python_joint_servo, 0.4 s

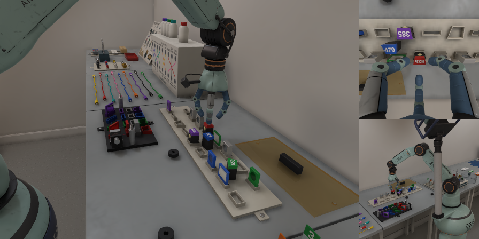R joints -21 37 84 -3 52 -36, 521 206 80, 0 0 -100, 51 86 0, 46, tips 0 -31 147, 27 16 147, -26 15 146. Torso joints 283. Base. Camera 185 -399 393, 32 84 -43, 94 -35 3
arm.servo_j([-0.370, 0.643, 1.466, -0.058, 0.914, -0.628])
arm.gripper.move(0.046)
arm.move_thumb(0.000, -0.031, 0.147)
arm.move_index(0.027, 0.016, 0.147)
arm.move_middle(-0.026, 0.015, 0.146)
torso.move(0.283)
base.move(0.000, 0.000, 0.000)

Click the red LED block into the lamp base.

arm.servo_j([-0.370, 0.659, 1.471, -0.060, 0.892, -0.625])
arm.gripper.move(0.039)
arm.move_thumb(0.000, -0.025, 0.147)
arm.move_index(0.022, 0.013, 0.147)
arm.move_middle(-0.022, 0.013, 0.146)
